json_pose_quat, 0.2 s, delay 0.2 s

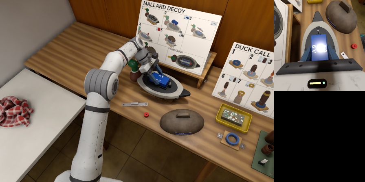R 684 -180 111, -21 -57 -80, -94 34 0, 52. Base. Camera 27 -263 900, 57 19 -80, 20 -98 -9
{"arm": {"position": [0.684, -0.180, 0.111], "rotation": [0.263, 0.545, -0.775, 0.182], "gripper": 0.052}, "base": [0.000, 0.000, 0.000]}

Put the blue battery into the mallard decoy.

{"arm": {"position": [0.684, -0.178, 0.110], "gripper": 0.041}}
